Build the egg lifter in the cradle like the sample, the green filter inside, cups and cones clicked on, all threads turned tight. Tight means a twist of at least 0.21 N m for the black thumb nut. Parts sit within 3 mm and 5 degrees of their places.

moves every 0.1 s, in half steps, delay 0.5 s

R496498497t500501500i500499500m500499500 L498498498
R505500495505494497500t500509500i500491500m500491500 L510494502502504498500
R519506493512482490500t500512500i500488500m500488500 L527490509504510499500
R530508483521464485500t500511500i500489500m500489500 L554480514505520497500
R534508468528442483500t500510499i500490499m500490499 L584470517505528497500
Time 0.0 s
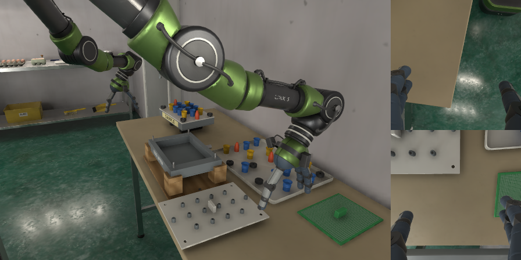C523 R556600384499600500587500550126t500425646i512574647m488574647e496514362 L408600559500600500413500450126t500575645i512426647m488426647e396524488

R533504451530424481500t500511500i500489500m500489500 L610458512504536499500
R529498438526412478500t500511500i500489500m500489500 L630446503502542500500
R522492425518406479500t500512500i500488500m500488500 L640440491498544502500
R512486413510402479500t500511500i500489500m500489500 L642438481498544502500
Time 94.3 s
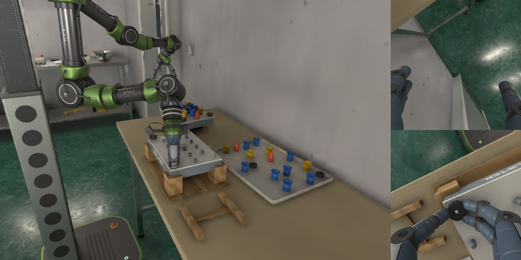C523 R483606433500600505495495600017t500483644i512519646m488516646e398556468 L449586681499600500402499518126t500575645i512426647m488426647e406518617

hold
hold
hold
Rt500535479i500468484
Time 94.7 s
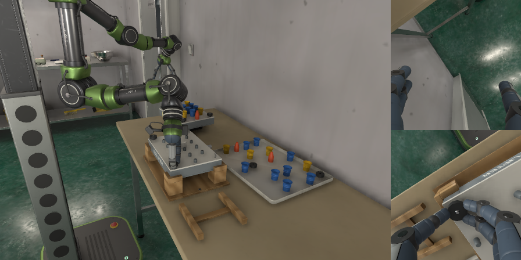C523 R483606433500600505503495600017t500483644i512519646m488516646e400556468 L449586682499600500402499518126t500575645i512426647m488426647e406518617

Rt500521490i500481493m500483493
R498494500t500502500i500498500m500498500
R498484500t500499500i500501500m500501500
R498466500t500498500i500503500m500502500
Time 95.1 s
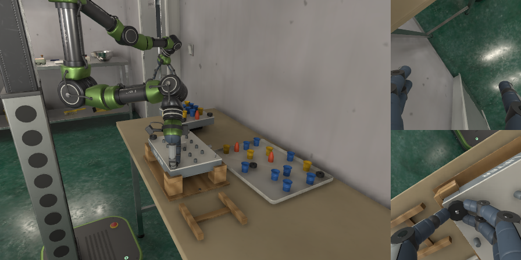C523 R483606433500600505500495600017t500483644i512519646m488516646e399556468 L449586682499600500402499518126t500575645i512426647m488426647e406518617

R500452520500494500500t500498499i500503499m500503499
R505444560500482500500t500493500i500507500m500509500
R512446604500470500500t500492500i500506500
R517456639500460500500t500493501m500507501
R521466662500454500500
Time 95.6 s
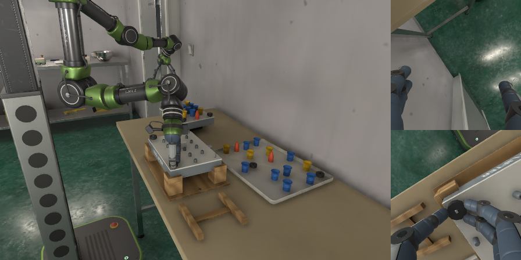C523 R483604433500600505500495600022t500481644i512521646m488518646e399556468 L449586682499600500402499518126t500575645i512426647m488426647e406518617

R521478675502452500500t500498501m500502500
R522484679502450500500
R522490681502448500500m500501500
R522492681502448500500
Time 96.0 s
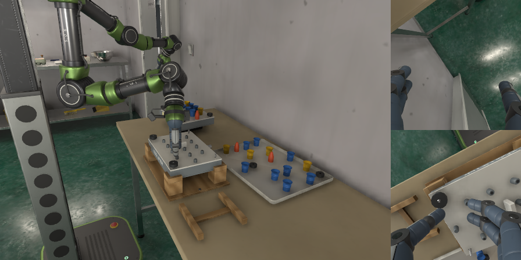C523 R485595450499600504483496599037t500473645i512527646m488526646e398556467 L449586682499600500402499518126t500575645i512426647m488426647e406518617

R522494681502448500500
R522496679502450500500
R522498673502452498500
R519498656502456498500
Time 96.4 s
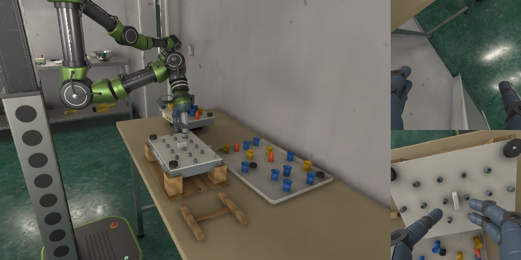C523 R488592475498600503460496592039t500471645i512528646m488527646e402556464 L449586682499600500402499518126t500575645i512426647m488426647e406518617

R514498624502464500500
R509498587502474500500
R506500548
hold
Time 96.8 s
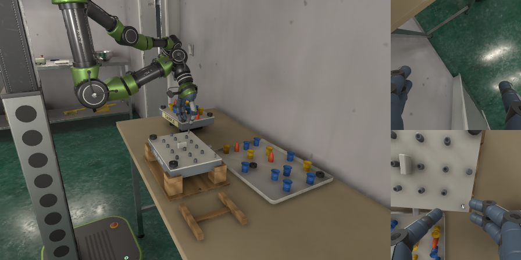C523 R492592507497600502434497575039t500471645i512528646m488528646e412556469 L449586682499600500402499518126t500575645i512426647m488426647e406518617

hold
hold
hold
B501498500
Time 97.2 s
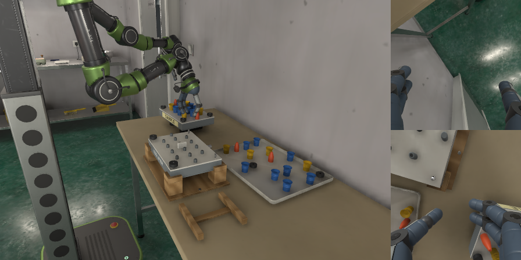C523 R494592521497600502424496565039t500471645i512528646m488528646e419555476 L449586682499600500402499518126t500575645i512426647m488426647e406518617

R498498498 B504492500
B508482500
B512471500
B516461500
